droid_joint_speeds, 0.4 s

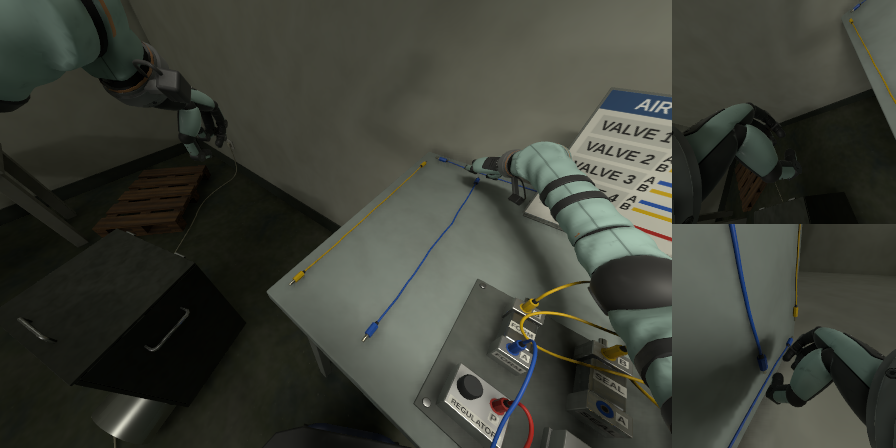R joints 78 38 -28 35 78 -47 -65, 818 -320 34, 61 -38 -70, 52 85 0, 12, tips 14 22 91, 15 57 92, 5 37 62. L joints 98 85 -47 117 122 -115 92, 496 259 252, 0 7 -100, -100 0 0, 12, tips 14 -22 91, 15 -57 92, 6 -37 62. Torso joints 169. Base. Head 9 33. Camera 198 14 425, 68 12 -72, 14 -99 -3

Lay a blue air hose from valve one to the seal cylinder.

[0.19, -0.18, 0.15, -0.58, 0.25, 0.10, -0.67, 0.86, 0.000, 0.000, 0.000, 0.000, 0.000, 0.000, 0.000, 0.000, 0.000, 0.00, 0.00, 0.00, 0.00, 0.00, 0.00, 0.00, 0.84, 0.000, 0.000, 0.000, 0.000, 0.000, 0.000, 0.000, 0.000, 0.000, 0.000, 0.000, 0.000, 0.000, 0.00, 0.00]
